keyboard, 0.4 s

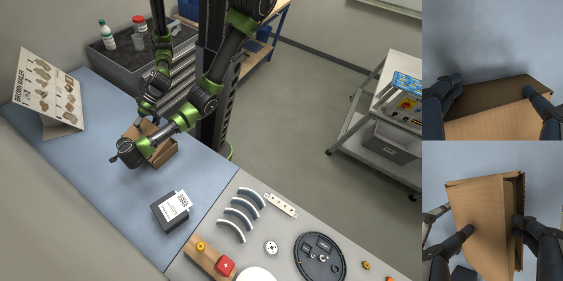R -256 747 580, -15 97 -17, 63 23 74, 61, tips 0 -39 145, 12 39 146, -12 39 147. L -316 810 469, -10 94 32, -66 -31 68, 101, tips 0 60 145, 12 -59 147, -12 -58 147. Base. Camera 1711, 5 82 57, 100 -7 0

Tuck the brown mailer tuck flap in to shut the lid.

R> d4 f1 w6 i11 l9 x13 thumb 0 1 0 L> w1
